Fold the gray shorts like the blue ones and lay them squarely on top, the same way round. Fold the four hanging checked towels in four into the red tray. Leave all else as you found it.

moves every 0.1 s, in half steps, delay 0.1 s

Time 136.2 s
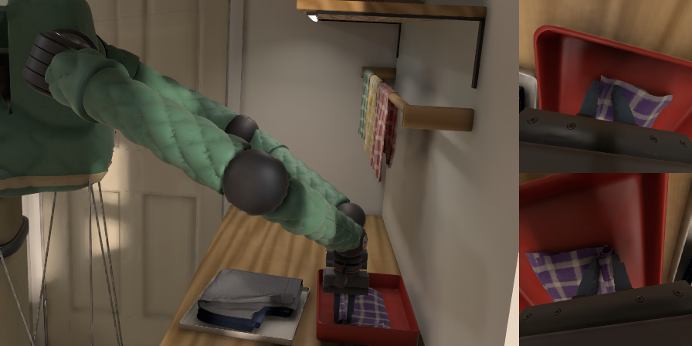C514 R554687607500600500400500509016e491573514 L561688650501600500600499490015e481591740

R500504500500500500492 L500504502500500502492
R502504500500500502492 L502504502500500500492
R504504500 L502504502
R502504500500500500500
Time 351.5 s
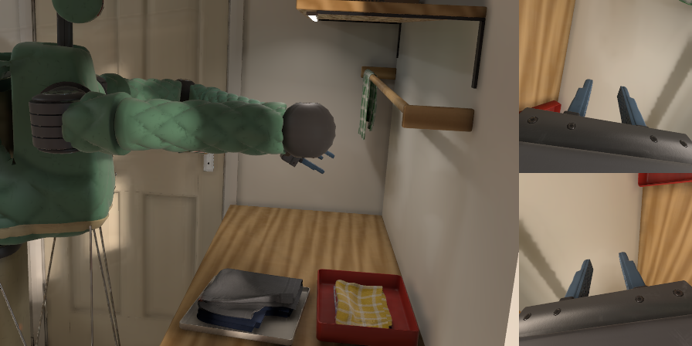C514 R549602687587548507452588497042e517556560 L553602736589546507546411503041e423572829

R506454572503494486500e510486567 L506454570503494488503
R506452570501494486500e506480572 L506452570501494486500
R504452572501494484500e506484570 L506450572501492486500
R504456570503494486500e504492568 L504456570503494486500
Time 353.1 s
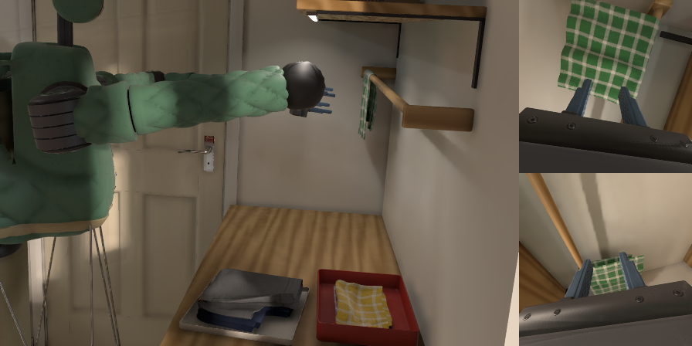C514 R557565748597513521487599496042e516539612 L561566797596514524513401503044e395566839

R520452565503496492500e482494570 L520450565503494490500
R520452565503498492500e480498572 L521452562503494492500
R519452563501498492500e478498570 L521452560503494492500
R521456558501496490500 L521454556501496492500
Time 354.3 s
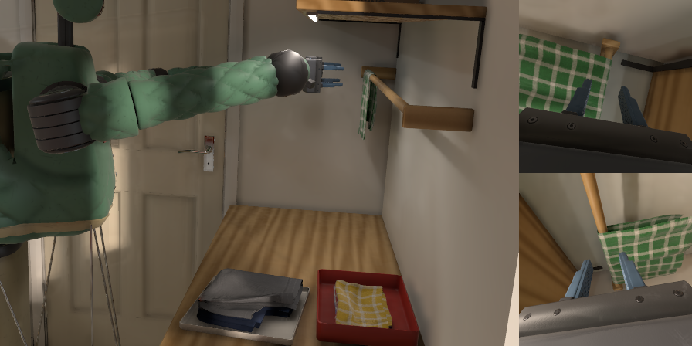C514 R567547777597500525500600500042e508535636 L571547825595501532501400500044e397563838

hold
R495496494 L498496496
R495496492 L497496492
R497496492
hold
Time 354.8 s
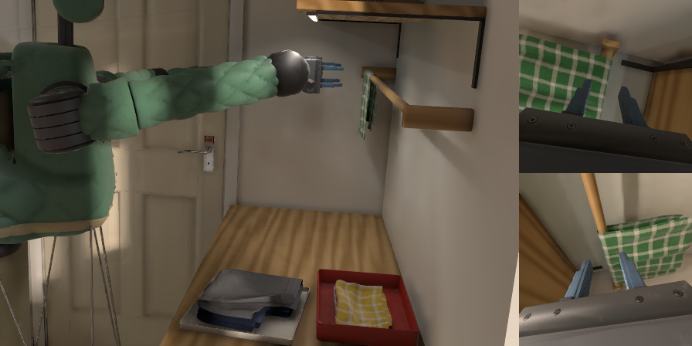C514 R567547777597500525500600500042e508535635 L571547825595501532501400500044e397563838

hold
hold
R506496501 L506494503500502500500
R516494505500502502500 L517494509
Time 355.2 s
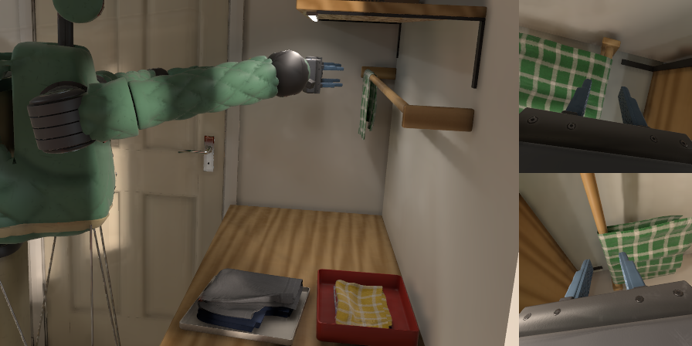C514 R567547777597500525500600500042e508535635 L571547824595501532501400500044e397563838

R529494508500502504500 L531494513500504502500
R535494511500502504500e487516537 L540494517500506502500
R543494510501502506500e486516541 L546492518500508504500
R543492510501502506500 L546492518500508504500
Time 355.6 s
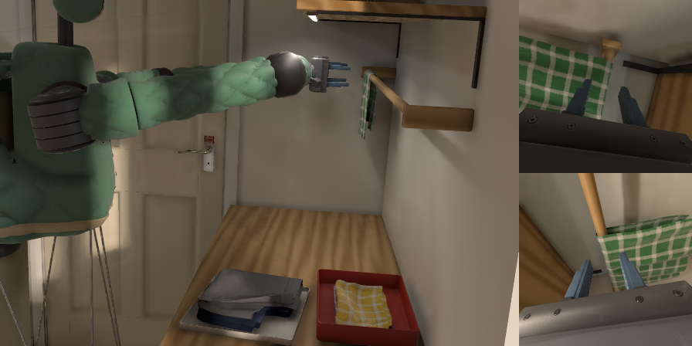C514 R574547779597503524497600500042e507536638 L579547828596502528502400500044e402563837

R543494508501502506500 L543492514500508504500
R541494508501502506500 L543494512500508504497
R541496508501502506500 L541494510502506502500
R539498507 L539498509e552492479
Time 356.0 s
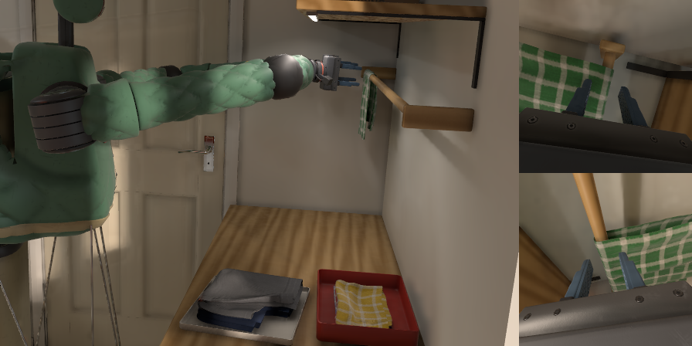C514 R584546782597508522492600500042e505537643 L589547832597505523505400500044e409560835

R536500503 L538498503500502500500
R532498497 L534496497
R530498493e487522535 L530498495
R522498494e485516535 L524498494
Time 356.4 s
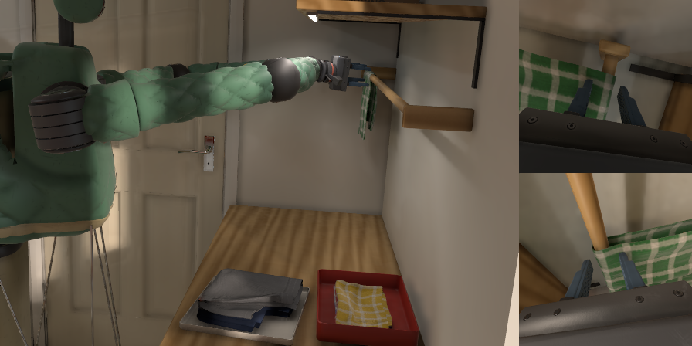C514 R592547783597508522491600500042e504540647 L597547833598505521505400500041e416558832

R514498495 L514496497
R508498495 L507496493
R504496496 L504496498
hold
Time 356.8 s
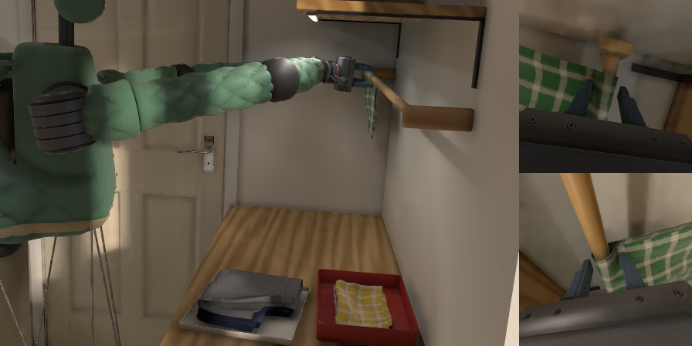C514 R596547783597508522492600500042e504539648 L601547833598505521505400500041e420558830

L498496496
hold
hold
hold
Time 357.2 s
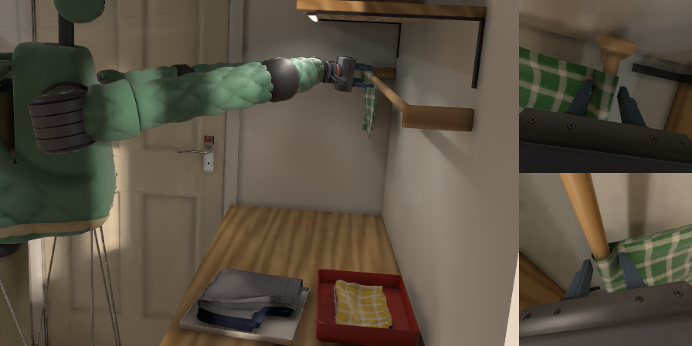C514 R596547783597508522492600500042e504540648 L601547833598505521505400500041e420558830

hold
hold
hold
hold
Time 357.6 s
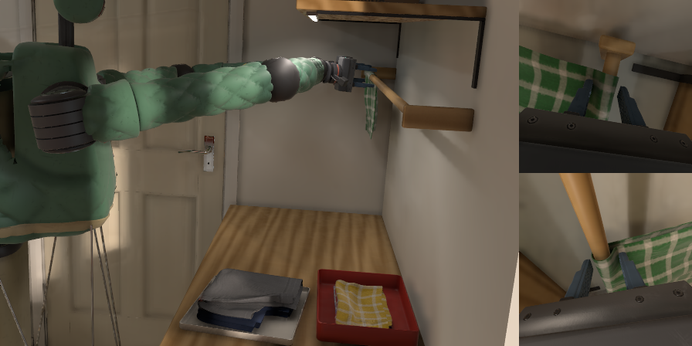C514 R596547783597508522491600500042e504540648 L601547833598505521505400500041e420558830

hold
R498494496500500500479 L498496496500500500480
hold
hold
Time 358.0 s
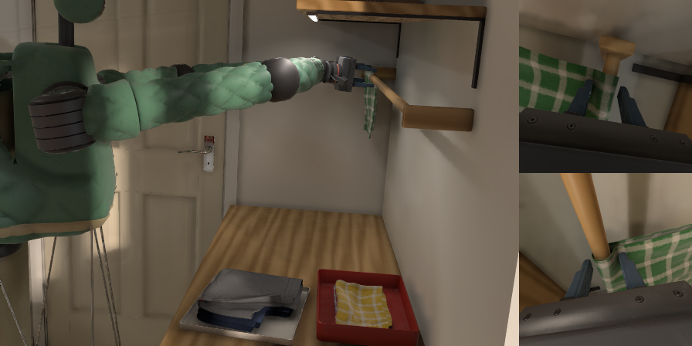C514 R596547783597508522491600500042e504540648 L601547833598505521505400500040e420558830

hold
hold
hold
R496496496502500500497 L496496496
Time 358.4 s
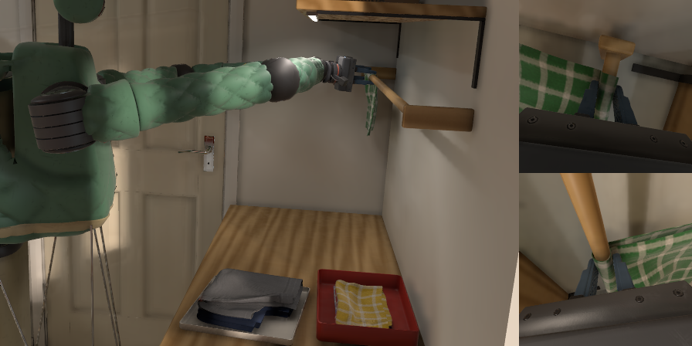C514 R596547783597508522491600500024e504540648 L601547833598505521505400500024e420558830

R494496497 L494496497
R490496497 L492496497
R488496497 L490496497
R486496497 L488496497
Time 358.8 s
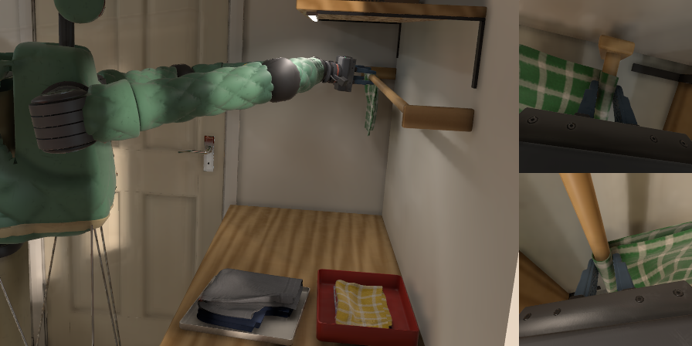C514 R595547783597508522491600501024e504540648 L601547833598505521505400500024e420558830

R486494497 L484496497
R484494497500500500490 L484496497500498500490
R486494497500500500490 L486496499
R486496497500500500490 L488496497
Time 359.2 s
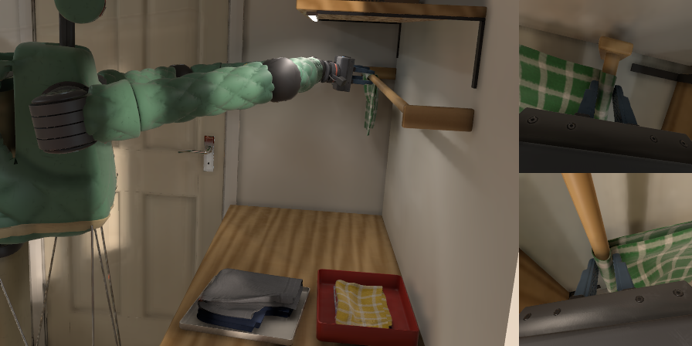C514 R594547783597508522491600501024e504539647 L599547833597505522505400500024e418558831

R486496497 L488496497
R484494497 L486496497
R482494498 L484496497
R480494498 L482496498
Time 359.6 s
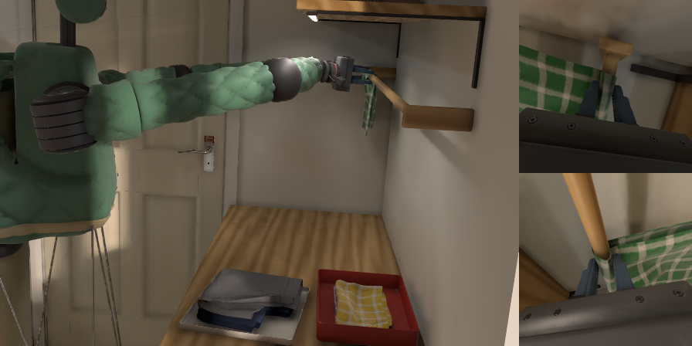C514 R594547783597508522491600501024e504539647 L599547833597505522505400500023e417558831

R478494498 L482496498
R478494498 L484496497
R486494497500500500490 L494496497500502502492
R500500496500500500493 L500500496500502502493
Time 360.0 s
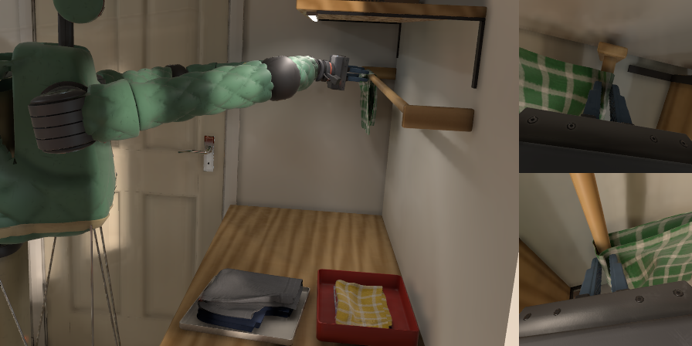C514 R589546784597508522492600501014e504539647 L594546834597505522505400500014e415559832

R500504496500500500493 L502500496500500500486
R498500496 L498498496
R494494497500500500495 L494494497
hold
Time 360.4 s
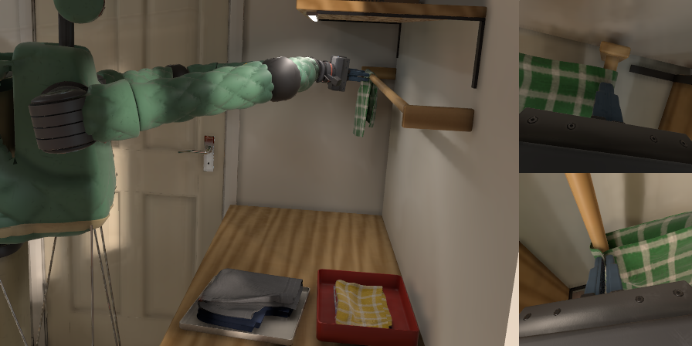C514 R590547783597508522491600500002e504539647 L595547833597505522505400500000e415558832

hold
hold
hold
R497496494 L498496496
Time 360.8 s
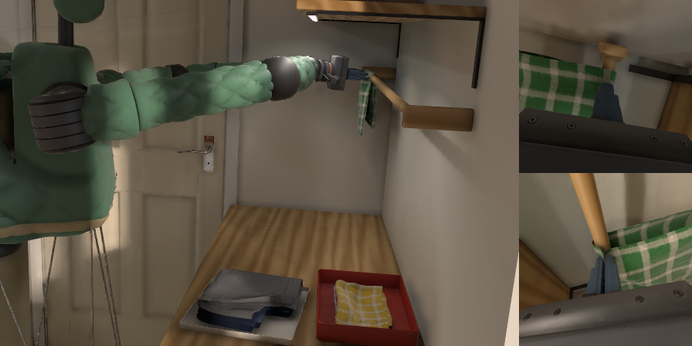C514 R590546783597508522491600500002e504539646 L595547833597505522505400500000e415558832

hold
hold
hold
hold
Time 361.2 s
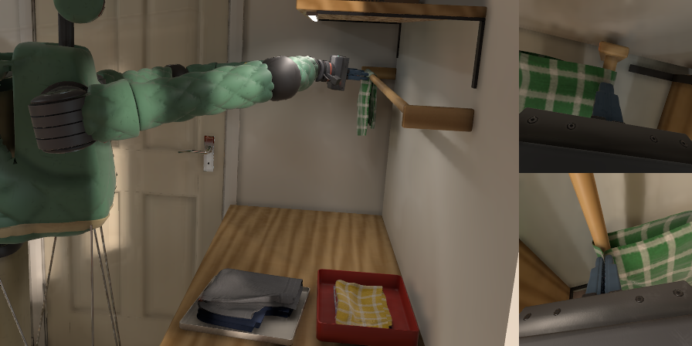C514 R590546783597508522491600500002e504539646 L595547833597505522505400500000e415558832

hold
hold
hold
hold
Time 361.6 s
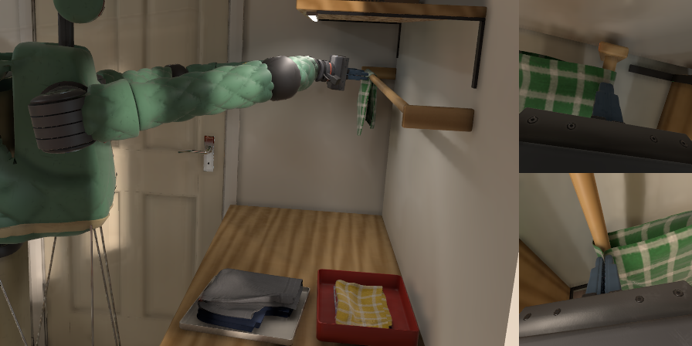C514 R590546783597508522491600500002e504539646 L595547833597505522505400500000e415558832

hold
hold
hold
hold
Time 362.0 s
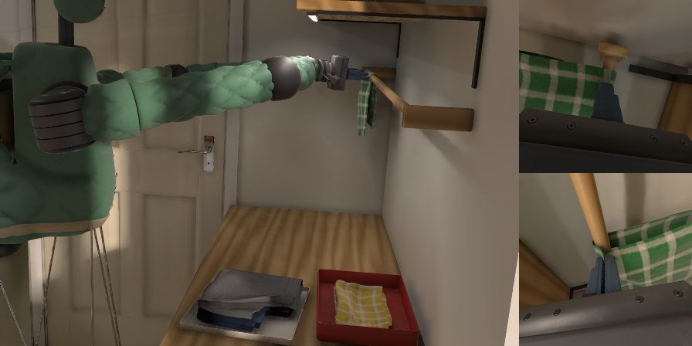C514 R590546783597508522491600500002e504539646 L595547833597505522505400500000e415558832

hold
hold
hold
hold
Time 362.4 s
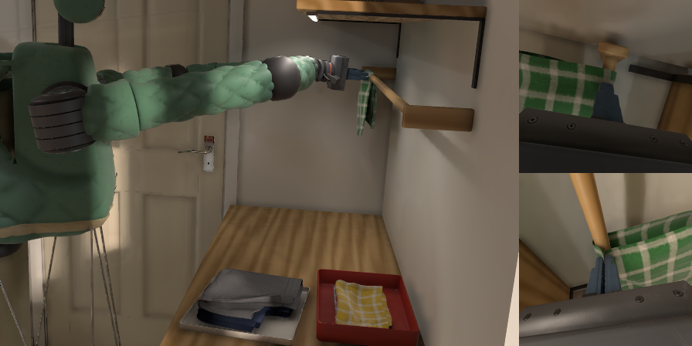C514 R590546783597508522491600500002e504539646 L595547833597505522505400500000e415558832

hold
hold
hold
hold
L496494496500504502536
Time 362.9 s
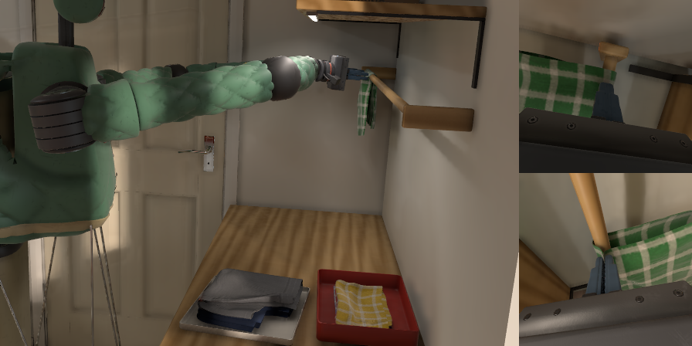C514 R590546783597508522491600500002e504539646 L595547833597505522505400500000e415558832

L492490495500508504500
L492490495500510504500
R496496496 L493492493500512502500
L497496492500514500500
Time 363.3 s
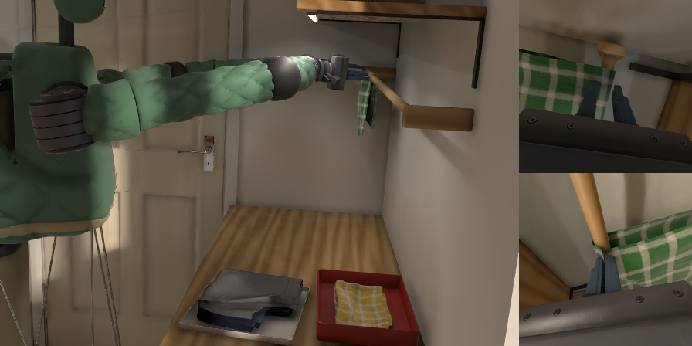C514 R590546783597508522491600500002e504539646 L594546833598507517507400499034e413555833

L501496494500514500500
L508498495500510500500
L514498495
L517498492
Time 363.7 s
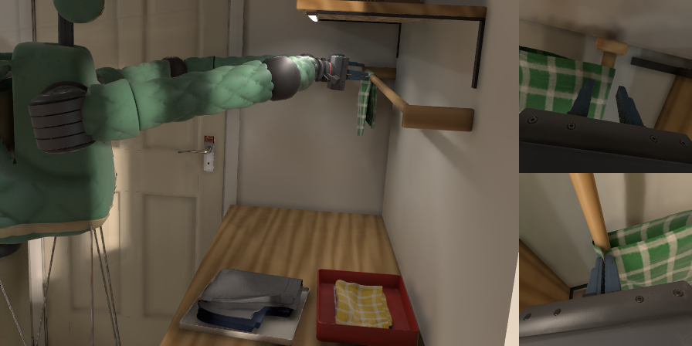C514 R589546783597508522491600500002e504539646 L595546833599507509507400499036e413551833

R498496496 L519498490
L517498492
L515500493
L512498495
